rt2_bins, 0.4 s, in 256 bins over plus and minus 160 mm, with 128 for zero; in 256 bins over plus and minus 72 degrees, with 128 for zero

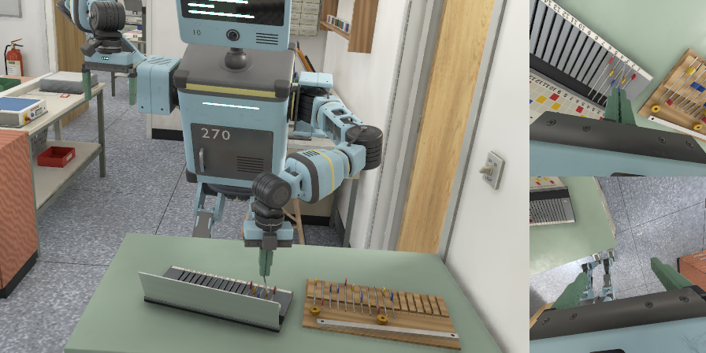R 365 -293 1171, 0 0 -100, 0 -100 0, 110. L 582 169 840, 1 0 -100, -22 97 0, 2. Base. Camera 1640 227 1477, -93 -7 -35, -10 99 8

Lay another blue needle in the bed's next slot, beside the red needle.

0 128 128 128 128 128 128 0 132 89 106 128 128 95 255 128 128 128
